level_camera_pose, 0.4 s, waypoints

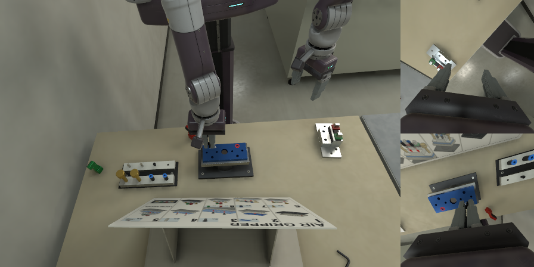R -33 581 382, -1 100 0, -100 -1 6, 8. L 266 529 527, 0 100 -1, -50 1 87, 72. Base. Camera 719, -8 81 58, 99 10 0
R492645346499600500400499506008 L566632382500600499450501587072 B500500500

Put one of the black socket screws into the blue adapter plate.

R505648346500600500403500477000
